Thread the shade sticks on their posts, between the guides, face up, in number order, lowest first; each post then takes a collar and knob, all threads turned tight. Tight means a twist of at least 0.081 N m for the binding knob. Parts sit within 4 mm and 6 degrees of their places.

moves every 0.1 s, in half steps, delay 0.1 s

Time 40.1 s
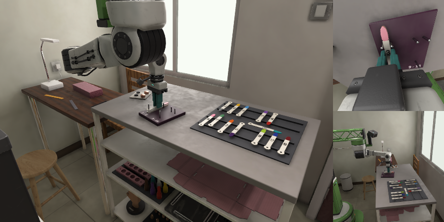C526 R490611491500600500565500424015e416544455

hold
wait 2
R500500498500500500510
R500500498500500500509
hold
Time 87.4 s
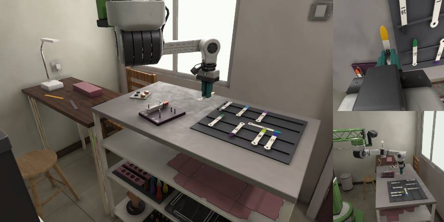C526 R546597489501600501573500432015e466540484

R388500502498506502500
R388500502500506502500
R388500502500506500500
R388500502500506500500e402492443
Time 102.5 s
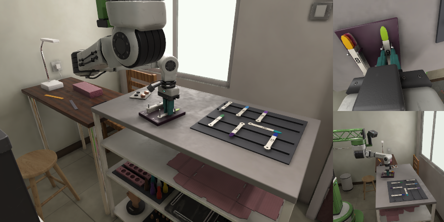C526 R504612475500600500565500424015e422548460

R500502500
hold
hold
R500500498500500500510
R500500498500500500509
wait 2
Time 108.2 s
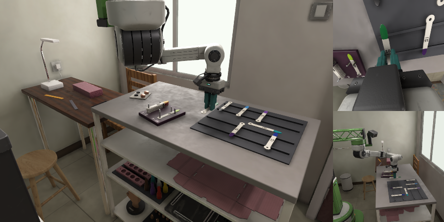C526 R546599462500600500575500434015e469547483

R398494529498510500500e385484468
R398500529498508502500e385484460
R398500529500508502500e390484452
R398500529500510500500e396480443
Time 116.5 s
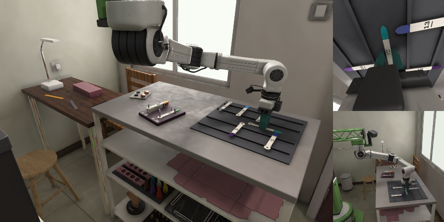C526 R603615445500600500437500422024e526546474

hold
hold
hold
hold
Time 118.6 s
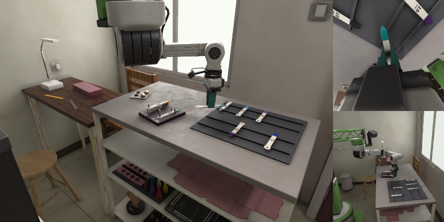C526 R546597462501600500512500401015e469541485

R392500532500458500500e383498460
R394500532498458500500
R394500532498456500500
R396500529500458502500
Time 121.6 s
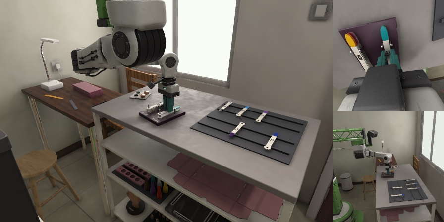C526 R504609475500600500565500424015e422546460

R500510500
R500510500
R500510500
R500508500
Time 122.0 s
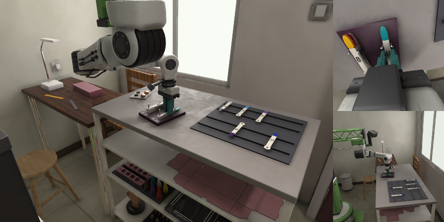C526 R504611475500600500565500424015e423547460

hold
hold
R500500498500500500510
R500498498500500500509
hold
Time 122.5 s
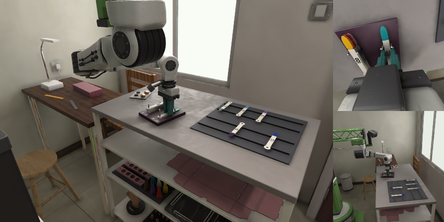C526 R504612475500600500565500424015e423548460

hold
hold
R500500500
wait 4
R500484500
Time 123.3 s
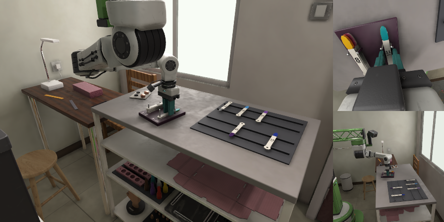C526 R504612475500600500565500424024e423548460

R502466500
R512448501
R528438502500498500500
R560448504500496500500e552478552
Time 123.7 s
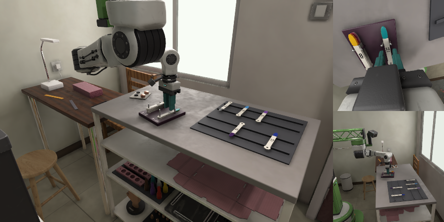C526 R505604475500600500565500424024e423545461

R591466506500494500500e585488568
R607484508500494500500e605498569
R611494508500494500500
R613498508500494500500
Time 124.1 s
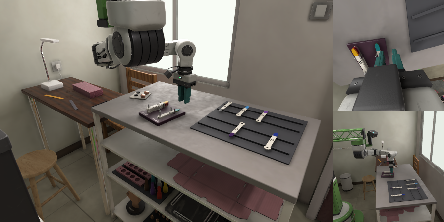C526 R524597476500600500568500427024e439542474

R611500508500494500500
R611500508502494498500
R611500508502494498500e608494526
R611500510500494500500
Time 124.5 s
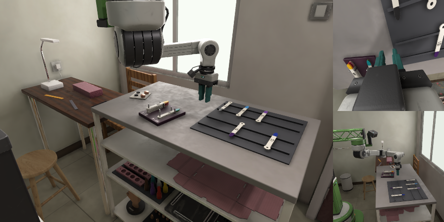C526 R548597478500600500571500430024e463543483

R611498510500494500500
R611500508502494498500
R611500508502494498500
R609508508500494498500
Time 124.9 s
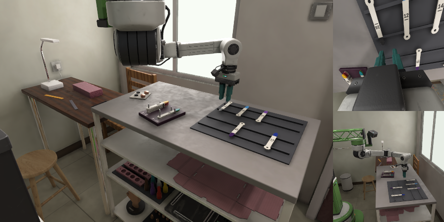C526 R572597480500600500575500433024e487542486

R603518509500494498500e599494485
R579534508502496500500
R551544506502498500500
R524544504502498498500
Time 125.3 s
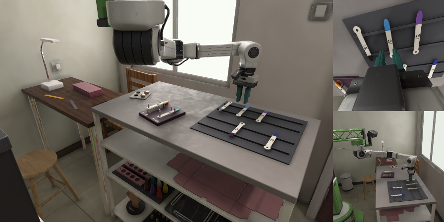C526 R591602481499600500577500436024e508542482

R508532503
R500518502
R498510500
R498506500
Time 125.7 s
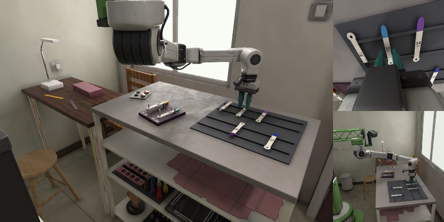C526 R593609481500600500577500437024e511545481

hold
hold
hold
R500510500
R500522500
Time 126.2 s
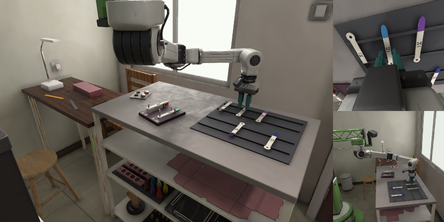C526 R593609481500600500577500437024e510546481

R498524500
R498516500
R500508500
hold
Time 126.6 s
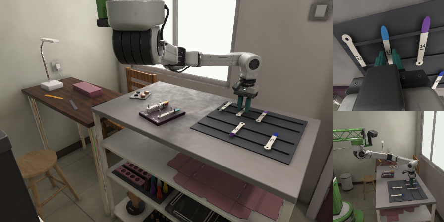C526 R593614482500600500577500437024e510548480

R500500500
R500500500500500500487
hold
hold
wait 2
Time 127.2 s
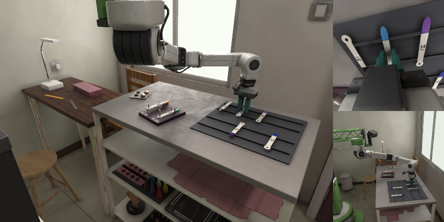C526 R593614482500600500577500437016e511548480

hold
R498496500500500500495
R498484500500500500504
R498468498
R490448499e489472513
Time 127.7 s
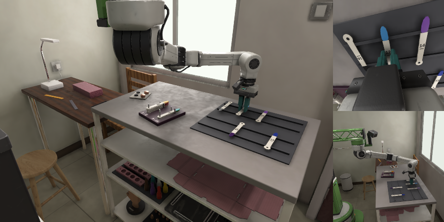C526 R593612482500600500577500437015e510548480

R476436498e475466518
R446438496500504500500e447474520
R419452494500506500500e423484519
R401472493498506502500e407494517
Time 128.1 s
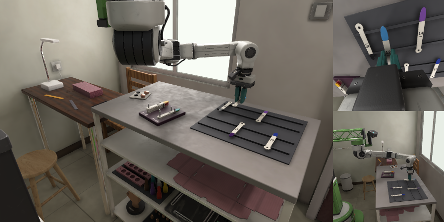C526 R585600481501600501576500435015e504542483

R395490489498506502500e400504509
R393498490498506502500e396504503
R393500492500506500500
R393502492500506500500
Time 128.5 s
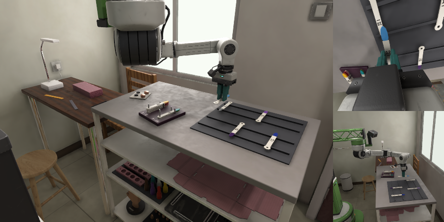C526 R563597479500600500574500432015e483542486

R393500492498506502500
R393500490498506502500
R393500490500506502500
R393500492500506500500e393494463
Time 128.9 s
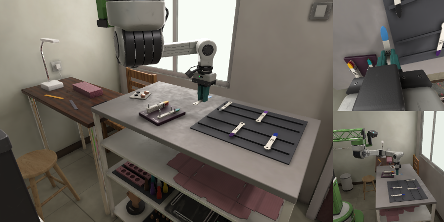C526 R540597478500600500571500429015e461543482

R393500492498506500500e393490455
R391500492498506502500
R395502491500506502500
R411506492500506500500
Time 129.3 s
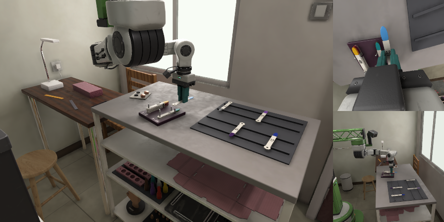C526 R517597476500600500567500426015e438542473

R431508495
R456512495500502502500
R474514498
R490512499
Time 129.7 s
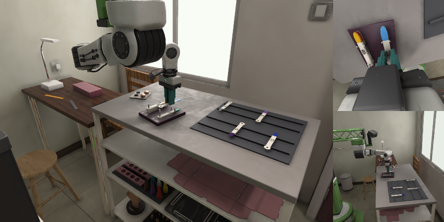C526 R505600475500600500565500424015e423542463

R496508500
R500504500
hold
hold
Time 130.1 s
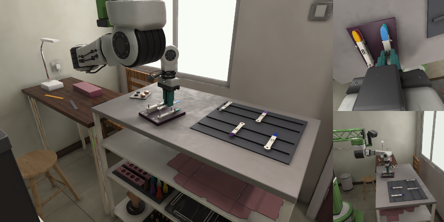C526 R504601475500600500565501424015e422543461

hold
R502502500
R500506500
R500510500
R500510500
R500512500
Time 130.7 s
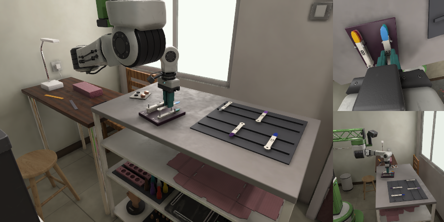C526 R504603475500600500565500424015e422544461

R500512500
R500512500
R500510500
R500510500
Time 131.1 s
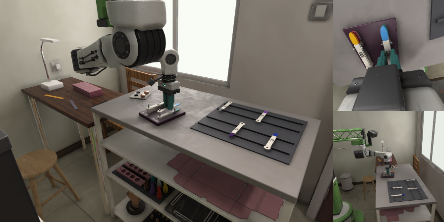C526 R504605475500600500565500424015e422545461

R500510500
R500512500
R500512500
R500510498e500500500
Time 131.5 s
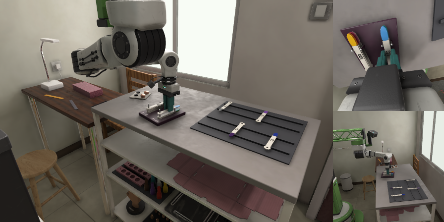C526 R504608475500600500565501424015e423547460

R500510498e502498502
R500510500
R500512500
R500508500
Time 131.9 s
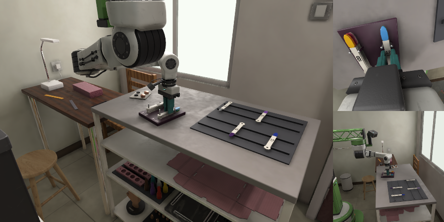C526 R504610475500600500565500424015e423547460

hold
R500500500
hold
hold
R500500500500500500510
R500500500500500500509
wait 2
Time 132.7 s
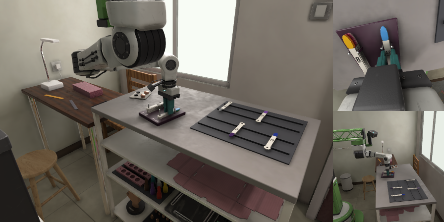C526 R504611475500600500565500424016e423548460

hold
hold
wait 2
R500484500
R502468498
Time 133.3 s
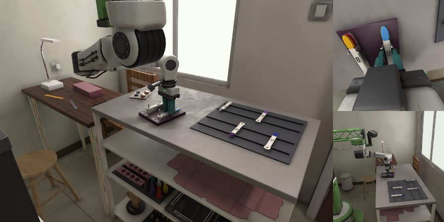C526 R504611475500600500565500424024e423548460

R510448493
R525440486
R552450470500498500500
R577468454500496500500e572498557
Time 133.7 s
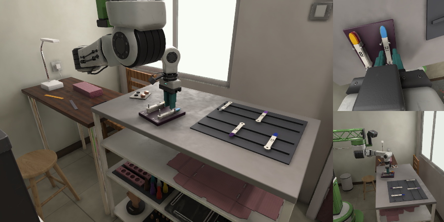C526 R506602474500600501565501424024e424544463

R592486445498494500500e593508562
R594494443500494500500
R594500443500496498500
R594500443500496498500
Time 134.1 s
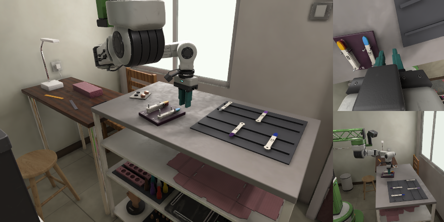C526 R524597463500600500568500427024e443545475

R594500443500494500500
R594500443500494500500e625504531
R594500445e624476529
R594498445500496498500e626478517
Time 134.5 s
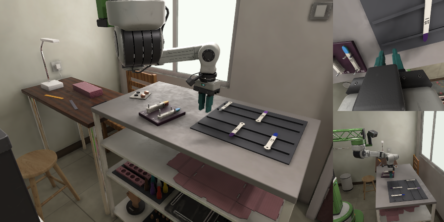C526 R544598451500600500571501429024e468549482

R594498443500494500500e623492505
R594500443500494500500e622506491
R594500445500496498500e615504484
R594500443500496498500e613502476
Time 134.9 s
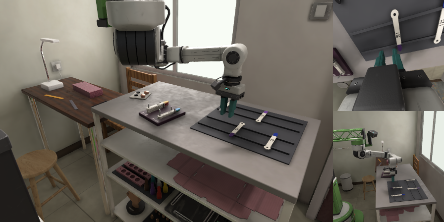C526 R564597439499600500573501432024e495546484

R594498443500494498500e608500470
R592500443e604500463
R590508445500496498500e597502457
R587518448500494500500e587506454
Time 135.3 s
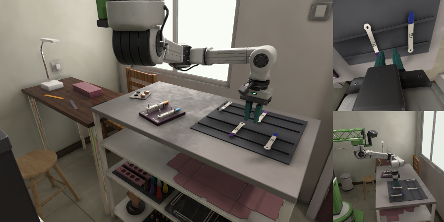C526 R584597427500600500576501435024e519546477

R567534461e563514459
R542544477500498498500e534520472
R519542491e511520485
R508532495
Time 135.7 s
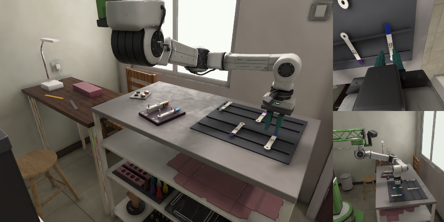C526 R598604418499600500578501437024e533548469

R502520498
R500510500
R498504502
hold
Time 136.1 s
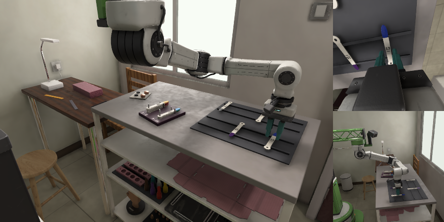C526 R599609417500600500578500437024e533551468

hold
hold
R500512500
R500524500
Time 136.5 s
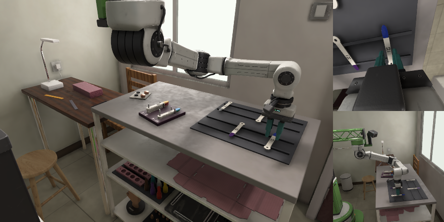C526 R599609418500600500578500437024e533551468

R498524500
R498516500
hold
hold
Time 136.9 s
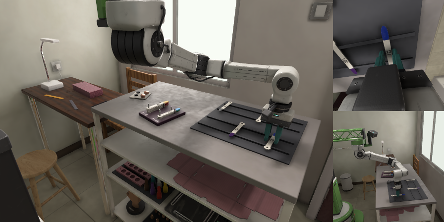C526 R599614418500600500578500437024e532554467

hold
R500500500500500500487
hold
hold
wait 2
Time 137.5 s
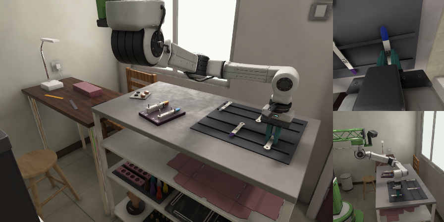C526 R599614418500600500578500437016e532554467

hold
R500490500
R500478500500500500495
R496460502
R486442507e497466516
